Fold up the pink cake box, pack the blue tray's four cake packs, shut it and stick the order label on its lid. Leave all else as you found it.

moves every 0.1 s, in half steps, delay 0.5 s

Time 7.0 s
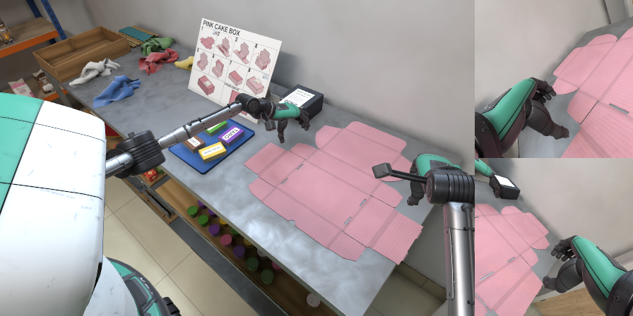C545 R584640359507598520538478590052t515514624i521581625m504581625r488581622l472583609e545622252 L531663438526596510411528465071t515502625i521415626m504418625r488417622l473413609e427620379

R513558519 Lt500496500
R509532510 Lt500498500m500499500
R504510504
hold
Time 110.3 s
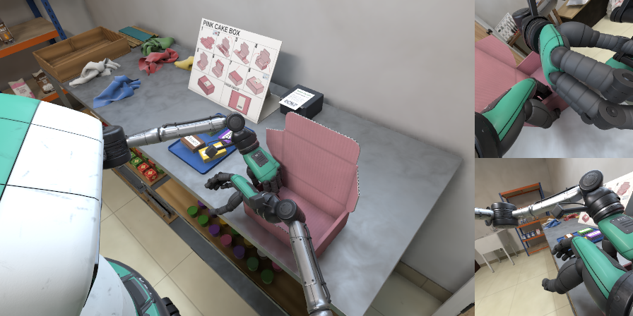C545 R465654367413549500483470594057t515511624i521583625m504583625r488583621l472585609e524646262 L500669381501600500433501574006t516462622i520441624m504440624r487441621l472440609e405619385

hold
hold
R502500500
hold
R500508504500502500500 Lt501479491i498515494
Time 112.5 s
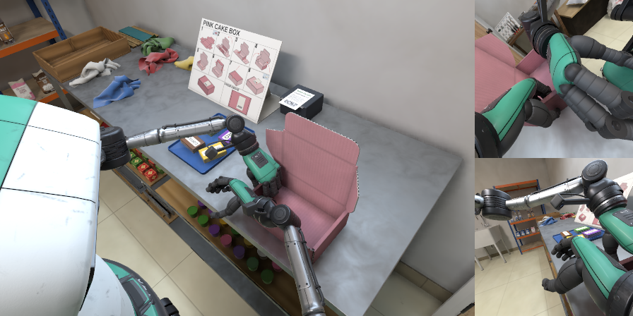C545 R465661369416555505485468594057t515511624i521583625m504583625r488583621l472585609e522647262 L500670381501600500433501574004t516461622i521442624m505442623r488443620l472440609e405619385

L502502504
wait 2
Li499515494m500505498r500503499l500501500
Lt501481493i499515495
Lt501491497i499507498m500502499r500501499
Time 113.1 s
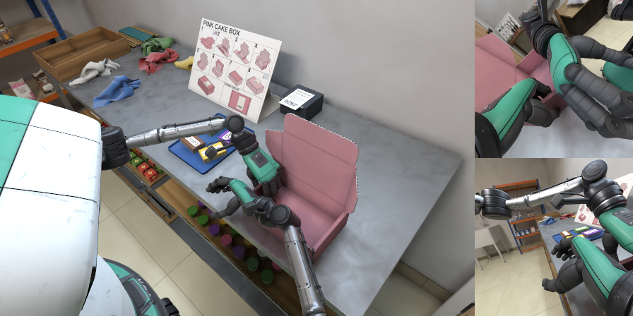C545 R465661369416555505485468594057t515511624i521583625m504583625r488583621l472585609e522647262 L500670382501600500433501574004t516461622i521442625m505442624r488442621l472442609e404619385

Lt500500499i500499500m500499500r500499500l500499500
Lt500501500l500498500
Lt500501500i500498500m500498500r500498500l500497500
Lt500502500i500498500m500498500r500497500l500497500
Lt500503500i500497500m500496500r500496500l500496500
Lt500511501i500492500m500492501r500491501l501490500
Lt499511501r500492501
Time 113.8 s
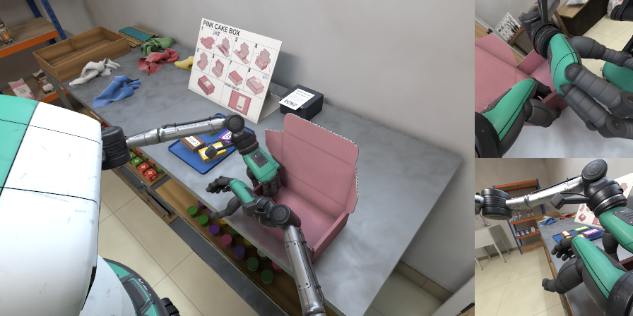C545 R465661369416555505485468594057t515511624i521583625m504583625r488583621l472585609e522647262 L500670382501600500433501574007t516462623i521440625m505441624r488442621l472442609e404619385

L502502502m500495500r500494501l500491500
Li500498500m500497500r500497500
Lt500502500
hold
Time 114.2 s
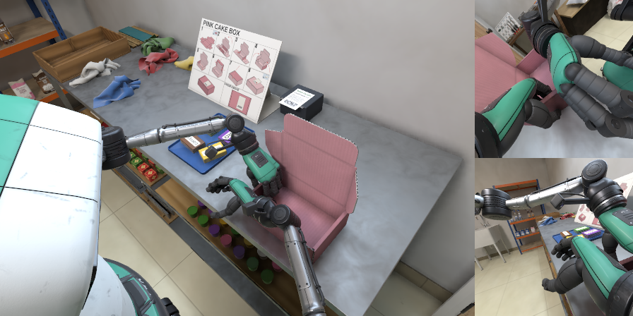C545 R465661369416555505485468594057t515511624i521583625m504583625r488583621l472585609e522647262 L500670382501600501433501574016t516467623i521436625m505436625r488436621l472436609e404619385

R500510498 L502496500498500502500
R500488498t500501500i500499500r500499500 L502486498498502502500t500502500i500498500m500499500r500499500
R505462486497498512500t500505500i500495500m500495500r500495500l500496500 L496464498496496498500t500507500i500493500m500493500r500493500l501494500
R512438465504500502500i500498500m500499500l500495500 L486438503489488491500t500513500i500488500m500488500r500488500l501491500
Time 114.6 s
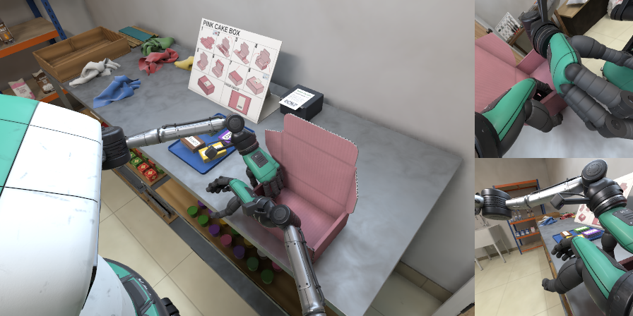C545 R465661369416555505485468594057t515511624i521583625m504583625r488583621l472585609e522647262 L500670382501600501433501574030t515475624i521431625m505430625r488430621l472427609e404619385

R525436446509500487500t501516498i500492499m500496499 L476432509487484483500t500514500i500486500m500486500r500487500l500486500
R539454440511502475500t500502500i500499500m500499500 L471450516487482481500r500490500
R553476453508506469500t501512499i500492500m500495500e553460447 L467470522487482481500
R565490472504508466500t499494501i500502501m500499501 L467482526485482481500
R573496488502508466500i500502500 L468484528487482481500
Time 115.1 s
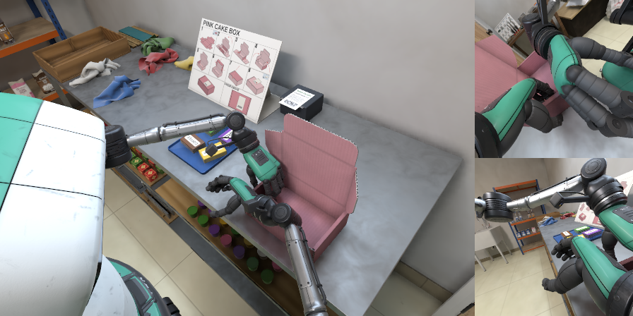C545 R466656367415552504486469594052t515513624i521580625m504580625r488580621l472583610e525646259 L500665382502600498432503573038t515479624i521426625m504426625r488426621l472424610e401617386

R576498494500510464500 L466486530487480481500
R576498494500510464500 L464484530487480479500
R574498494500510464500 L464484528487482479500
R576500496500510462500 L466486528487482479500
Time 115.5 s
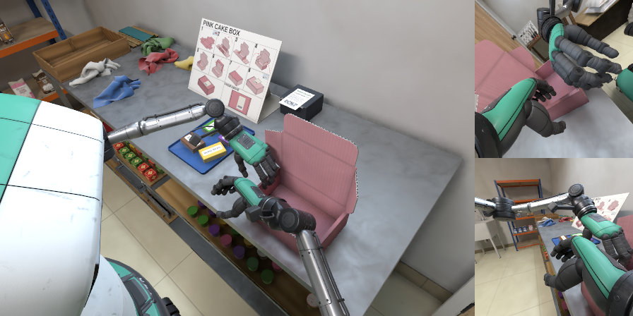C545 R476648357428569512482466592037t516524624i521574625m504577625r488578621l472580609e535638249 L494654385518598489424521561062t515491624i521414625m504414625r488414621l472412610e388616385

R576500496500512462500 L466486530487480479500
R576500496500512462500 L470488530489482481500e455484485
R574500496500512464500 L478490527489484483500
R572504496500510464500 L492494533489484483500
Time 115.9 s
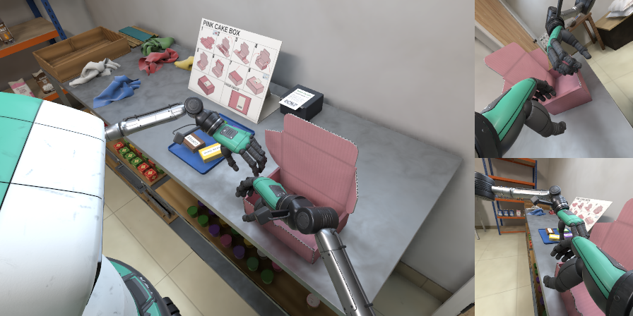C545 R493649356449584516481471594047t515516624i521578625m504578626r488578621l472580609e541631245 L487651391534593483421538548062t515492624i521414625m504414625r488414621l472412610e376616382

R568510496500510466500 L510496539491486482500
R558532497494512472500 L529500548493486484500
R542558496489514481500 L545504553495486484500
R528584494485514487500 L555506553495488486500
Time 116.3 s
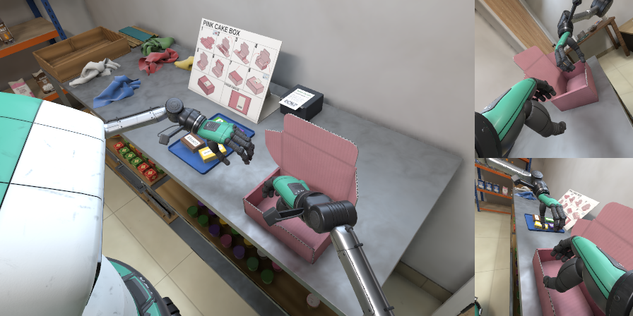C545 R507649355471594519482475595047t515516624i521578625m504578626r488578621l472580609e545625242 L482648397547586481421551536062t515492624i521414625m504414625r488414621l472412610e367613379

R518598495484514493500 L559508545497490488500
R508592496488512497500 L558506527e555520509
R504572498494506498500 L552504503500496498500
R500544498 L535500478
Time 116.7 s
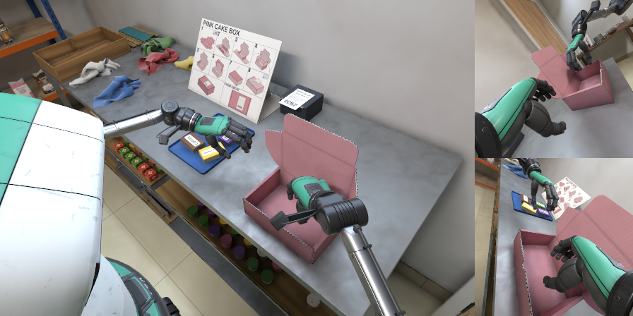C545 R521653354493598518485481597047t515516624i521578625m504578626r488578621l472580609e545623240 L486647405559579481425562524062t515492624i521414625m504414625r488414621l472412610e372619379

L512502457
L491504452
Rt501499501 L483502451
L485500449
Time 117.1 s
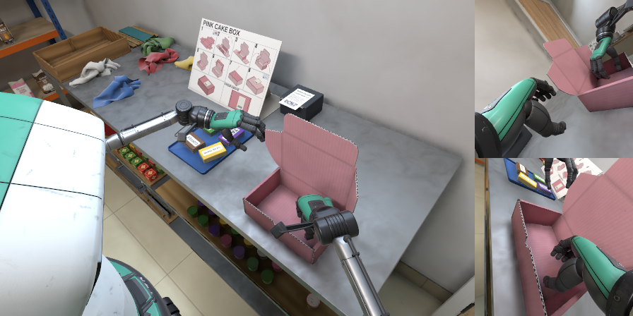C545 R525672353499600509493491599047t515516624i521578625m504578626r488578621l472580609e543628241 L499649413565574483428567518062t515492624i521414625m504414625r488414621l472412610e383624380

L495500444
Rt502500501 L507500446
L517500451e492492500
L526500456t500500501i501496501
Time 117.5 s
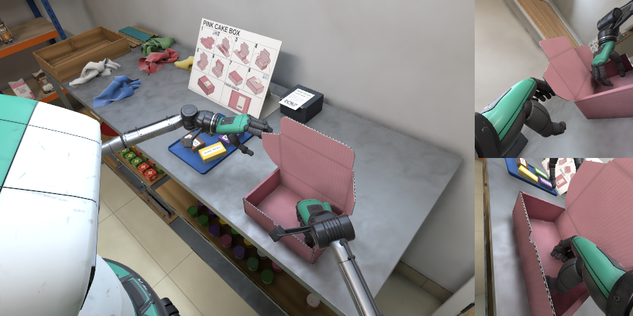C545 R524672353499600508493492599046t514516624i521578625m504578626r488578621l472580609e543628242 L498649405565574484428567518062t515492624i521415625m504414625r488414621l472412610e377624378

Rt502499502 L530500466
L533502474i502495500
Rt503499501 L531502482i502496500
L524502491
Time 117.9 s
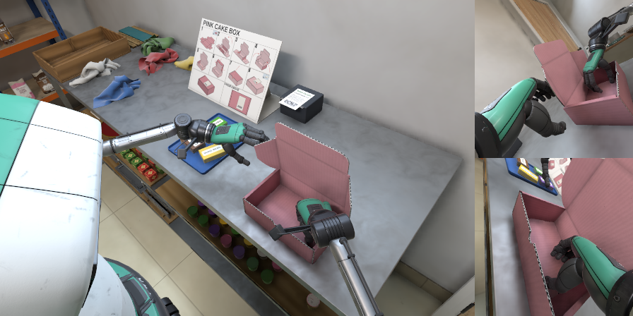C545 R524672353499600508493492599047t514516624i521578625m504578626r488578621l472580609e543628242 L497648395565574484428567517061t515492624i520417625m504414625r488414621l472412610e373623377

L514502497m500499500
Li499501500
Lm500498501
Rt503498501 Li499502500
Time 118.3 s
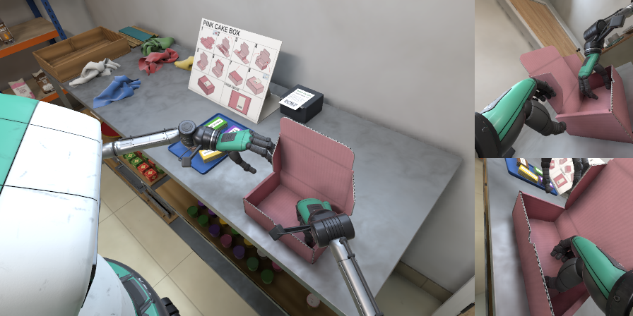C545 R525672353500600508493492599046t514517625i521578625m504578626r488578621l472580609e543628242 L503648388565574484428567518062t515492625i522414626m504416625r488414621l472412610e376624378

Lm500497501e504508498
L506502500m500497500e505526488
Le511542477
Le514550471
